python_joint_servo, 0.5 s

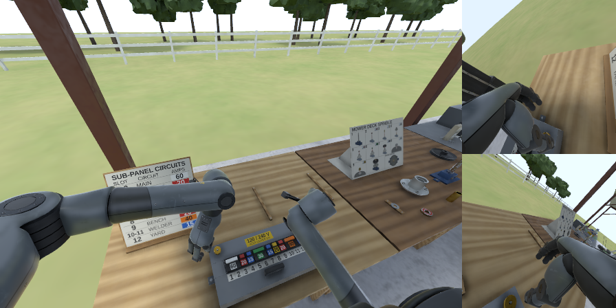R joints -21 22 -2 128 -18 -83 65, 413 -424 145, 12 -8 -99, 53 -84 13, 65, tips 16 7 124, 27 88 125, 6 89 125, -13 40 65. L joints 77 26 -84 101 99 -98 -129, 409 -20 145, 12 -9 -99, 75 -65 15, 63, tips 18 -7 124, 27 -88 124, 6 -87 124, -13 -40 65. Torso joints 799. Base. Camera 133 -26 707, 76 -24 -61, -30 -95 0
right.servo_j([-0.361, 0.382, -0.035, 2.240, -0.311, -1.455, 1.140])
right.gripper.move(0.065)
right.move_thumb(0.016, 0.007, 0.124)
right.move_index(0.027, 0.088, 0.125)
right.move_middle(0.006, 0.089, 0.125)
right.move_ring(-0.013, 0.040, 0.065)
left.servo_j([1.348, 0.446, -1.460, 1.767, 1.733, -1.716, -2.257])
left.gripper.move(0.063)
left.move_thumb(0.018, -0.007, 0.124)
left.move_index(0.027, -0.088, 0.124)
left.move_middle(0.006, -0.087, 0.124)
left.move_ring(-0.013, -0.040, 0.065)
torso.move(0.799)
base.move(0.000, 0.000, 0.000)

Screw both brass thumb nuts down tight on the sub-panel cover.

right.servo_j([-0.376, 0.425, 0.037, 2.266, -0.316, -1.375, 1.152])
right.gripper.move(0.069)
right.move_thumb(0.016, 0.004, 0.124)
right.move_index(0.027, 0.089, 0.125)
right.move_middle(0.006, 0.090, 0.125)
right.move_ring(-0.013, 0.040, 0.066)
left.servo_j([1.371, 0.629, -1.424, 1.973, 1.698, -1.687, -2.227])
left.gripper.move(0.069)
left.move_thumb(0.017, -0.004, 0.123)
left.move_index(0.027, -0.089, 0.125)
left.move_middle(0.006, -0.090, 0.124)
left.move_ring(-0.013, -0.040, 0.066)
